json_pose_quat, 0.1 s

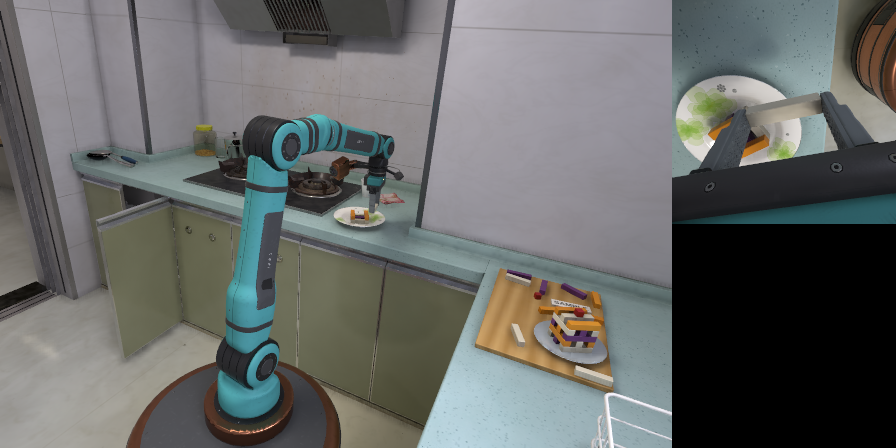R 692 -126 493, -1 0 -100, -99 -11 1, 71. Base. Camera -697 -561 1030, 85 36 -39, 41 -91 6
{"arm": {"position": [0.692, -0.126, 0.493], "rotation": [0.004, 0.747, -0.665, -0.002], "gripper": 0.071}, "base": [0.000, 0.000, 0.000]}

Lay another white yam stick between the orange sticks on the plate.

{"arm": {"position": [0.747, -0.069, 0.477], "rotation": [0.001, 0.809, -0.587, -0.001], "gripper": 0.069}}
